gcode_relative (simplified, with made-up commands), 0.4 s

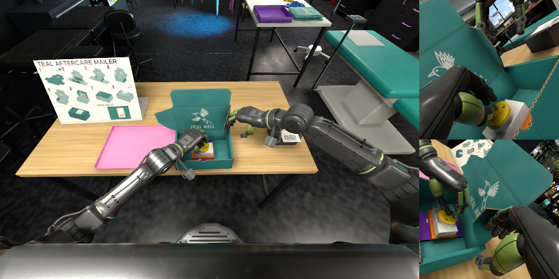R 475 -105 959, 19 24 -95, 58 76 31, 45, tips 15 17 124, 22 79 126, 3 75 125, -12 78 122, -28 80 109. L 468 23 885, 43 -34 -84, -66 51 -55, 6, tips 14 -36 125, 21 -56 125, 4 -57 125, -13 -57 122, -28 -59 110. Base. Head 0 54. Camera 93 -2 1431, 58 0 -81, 0 -100 0

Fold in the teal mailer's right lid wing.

T1 G91 G1 X1.2 Y38.3 Z1.2 A1.4 B-1.4 C-15.3 S46.0
T1 M100 (index) -0.6 -1.4 -0.5
T1 M100 (middle) 0.0 1.3 -0.1
T2 G91 G1 X-0.1 Y0.4 Z0.0 A0.0 B0.0 C0.0 S19.5
